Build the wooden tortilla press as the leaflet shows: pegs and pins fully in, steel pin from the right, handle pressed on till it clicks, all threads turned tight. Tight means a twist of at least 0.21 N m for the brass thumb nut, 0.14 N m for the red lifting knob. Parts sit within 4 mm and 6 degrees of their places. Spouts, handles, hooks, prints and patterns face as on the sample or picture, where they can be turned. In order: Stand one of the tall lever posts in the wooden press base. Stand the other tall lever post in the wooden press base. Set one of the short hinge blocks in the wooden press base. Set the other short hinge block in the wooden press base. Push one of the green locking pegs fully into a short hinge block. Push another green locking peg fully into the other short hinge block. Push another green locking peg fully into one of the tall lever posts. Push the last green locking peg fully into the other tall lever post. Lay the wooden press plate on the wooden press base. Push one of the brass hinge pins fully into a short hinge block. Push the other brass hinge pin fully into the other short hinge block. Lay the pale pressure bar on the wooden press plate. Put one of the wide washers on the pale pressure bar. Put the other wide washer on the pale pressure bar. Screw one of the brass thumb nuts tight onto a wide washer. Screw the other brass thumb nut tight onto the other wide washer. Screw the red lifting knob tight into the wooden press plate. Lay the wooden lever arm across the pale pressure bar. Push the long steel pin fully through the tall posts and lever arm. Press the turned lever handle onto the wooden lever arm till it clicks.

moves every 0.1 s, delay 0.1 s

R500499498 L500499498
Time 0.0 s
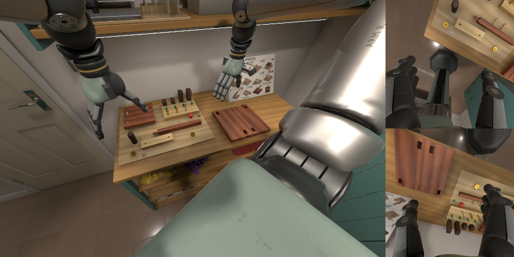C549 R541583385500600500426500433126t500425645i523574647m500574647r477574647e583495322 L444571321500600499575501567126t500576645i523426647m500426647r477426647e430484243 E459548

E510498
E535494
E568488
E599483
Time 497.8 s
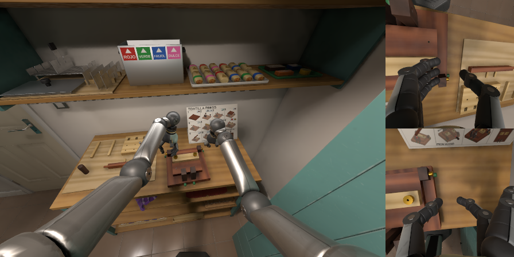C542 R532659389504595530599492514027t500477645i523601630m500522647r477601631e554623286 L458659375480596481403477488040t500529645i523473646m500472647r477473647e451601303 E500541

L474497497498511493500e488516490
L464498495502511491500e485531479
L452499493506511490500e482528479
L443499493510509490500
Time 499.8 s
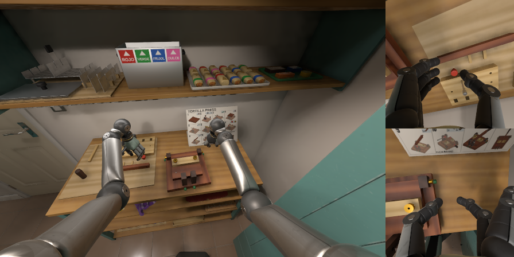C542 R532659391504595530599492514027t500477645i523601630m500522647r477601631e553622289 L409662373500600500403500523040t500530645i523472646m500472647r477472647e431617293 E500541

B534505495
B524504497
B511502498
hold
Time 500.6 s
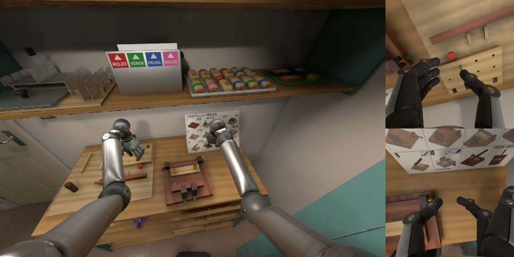C542 R532658390504595530599492514027t500477645i523601630m500522647r477601631e554623287 L410662372500600500403500523040t500530645i523472646m500472647r477472647e433618292 E500541

hold
hold
hold
hold
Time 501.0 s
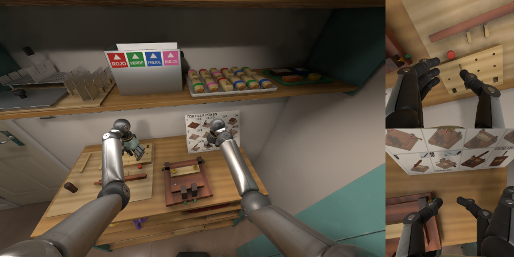C542 R532659389504595530599492514027t500477645i523601630m500522647r477601631e554622286 L410663371500600499403500523040t500530645i523472646m500472647r477472647e432617290 E500541

L501507498
L500518499
L500532499500499500500
L500540499
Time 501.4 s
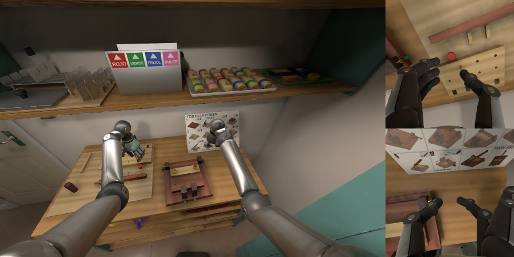C542 R532659390504595530599492514027t500477645i523601630m500522647r477601631e554623287 L409667372500600500403500523040t500530645i523472646m500472647r477472647e430618290 E500541

L499535498501499500500
L499522498501499500500
L501510498
L502503498
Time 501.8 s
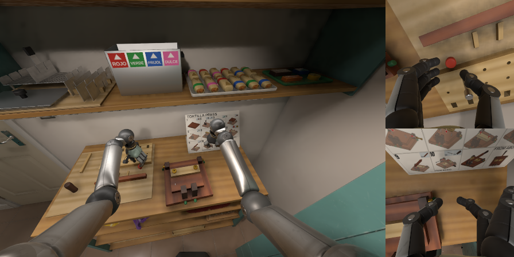C542 R532659389504595530599492514027t500477645i523601630m500522647r477601631e554623286 L409681372500600500402500522040t500530645i523472646m500472647r477472647e424619287 E500541

hold
hold
hold
hold
L502498499
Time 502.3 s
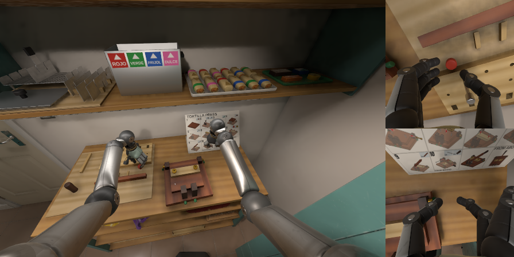C542 R532659390504595530599492514027t500477645i523601630m500522647r477601631e554622286 L409682372500600500402500521040t500530645i523472646m500472647r477472647e424619287 E500541

L503498500
hold
hold
L501498498
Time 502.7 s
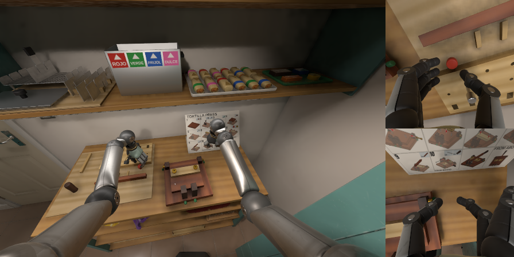C542 R532659390504595530599492514027t500477645i523601630m500522647r477601631e554622286 L410682372500600500402500521040t500530645i523472646m500472647r477472647e424619287 E500541

hold
L500501498
L499506497
L498512497
L497518497
L498517497t500497500i500503500m500504500r500504500
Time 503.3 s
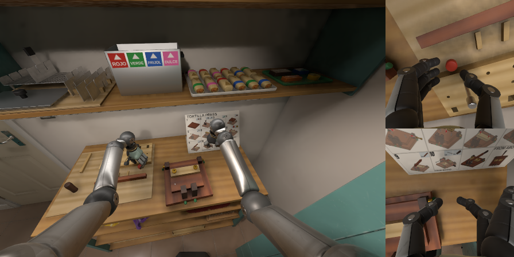C542 R532659390504595530599492514027t500477645i523601630m500522647r477601631e554623286 L409685372500600500402500522040t500530645i523472646m500472647r477472647e422619287 E500541

L499513498t500493500i500507500m500507500r500507500
L500508498t500490500i500510500m500510500
L501503498t500495500i500505500m500505500r500505500
Lt500495500i500505500m500505500r500505500
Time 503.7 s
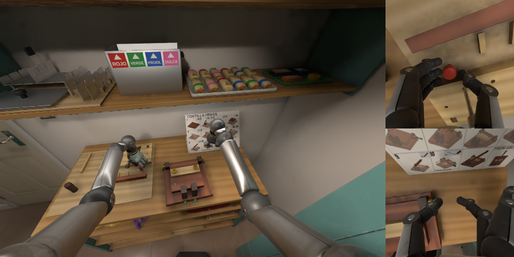C542 R532659390504595530599492514027t500477645i523601630m500522647r477601631e554622286 L408692371500600500402500521029t500524645i523478647m500478647r477478647e420618287 E500541

Lt500498499i500501499m500502499r500501499
Lt500492498i500503499m500505499r500503499
L501499499t500487495i500505498m500508497r500505498
Lt500486495i500505498m500509497
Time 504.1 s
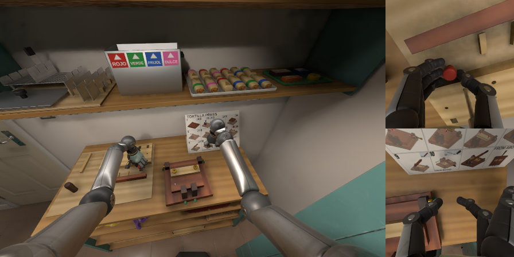C542 R532659390504595530599492514027t500477645i523601630m500522647r477601631e554623287 L408692371500600500402500522025t500522645i523482646m500479647r477481646e420618287 E500541

Li500505499m500511497r500505499
Lm500513496
Lt500490497m500515496
Li500502500r500502500
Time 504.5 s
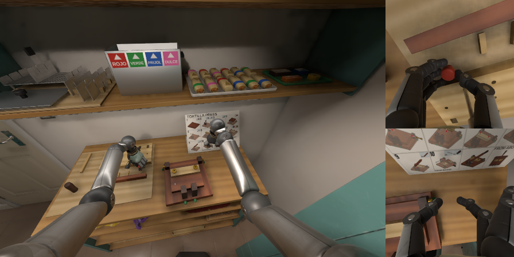C542 R532659390504595530599492514027t500477645i523601630m500522647r477601631e554623287 L408692371500600500402500522023t500517643i523488644m500477647r477487645e420618287 E500541

hold
Lt500490497m500517495r500503499
L502495499
L502488499500499499500t500492497m500516495r500501499
L505475500500497500500t500495499i500498501m500512497r500498501
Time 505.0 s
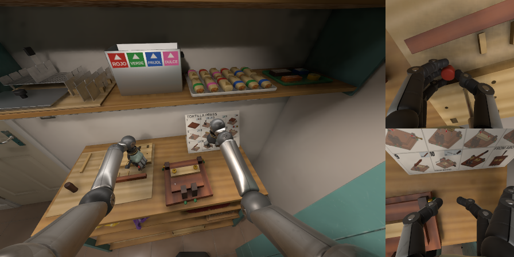C542 R532659390504595530599492514027t500477645i523601630m500522647r477601631e554622287 L408691371500600500402500522023t500518644i523489644m500477647r477489644e420618287 E500541

L510462500500494500500t500496499m500511497r500497501
L517451500500489500500t500497500i500497501m500512497
L523445501500485500500t500496499r500498501
L532449503500483500500
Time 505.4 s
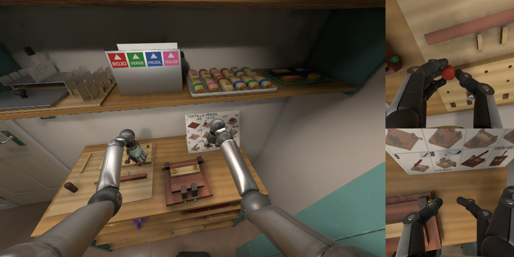C542 R532659390504595530599492514027t500477645i523601630m500522647r477601631e554622286 L412677372500600500401500512023t500519645i523487645m500478648r477487645e428620287 E500541

L542460504499482501500m500509497
L553474506499482501500
L560485507500482500500t500495498m500508498r500499500
L561491506500482500500t500496498
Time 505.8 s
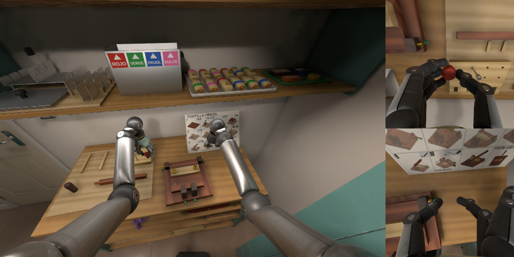C542 R532659390504595530599492514027t500477645i523601630m500522647r477601631e554623287 L429660374500600500401500486024t500520645i523486645m500479647r477486646e442619290 E500541

L559493506500483500500i500499500
L545494504500488500500m500510497
L531496502500492500500t500492498i500501500m500511497r500502500
L514498501t500489496i500503499m500513496r500503499
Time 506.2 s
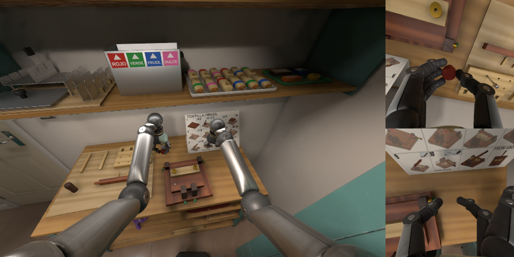C542 R532659390504595530599492514027t500477645i523601630m500522647r477601631e554622286 L453657377500600500407500463024t500520645i523486645m500479647r477485646e450617291 E500541

L504499499501499499500t500487496i500504499r500504499
Lt500489496m500514496
Lt500491497i500501500m500512496r500501500
L500499499500500500500t500494498i500499500m500511496r500499500
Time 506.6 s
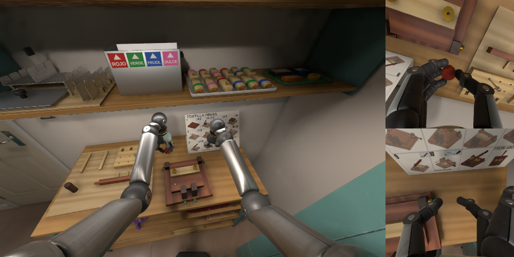C542 R532659389504595530599492514027t500477645i523601630m500522647r477601631e554623286 L457657377500600500409500459023t500518644i523489645m500478648r477488645e451617291 E500541

Lt500498499i500496501m500509497r500496501
Lt500499500m500508498 B497499499
Li500497501r500497501 B486498496
Lm500509498 B470495492
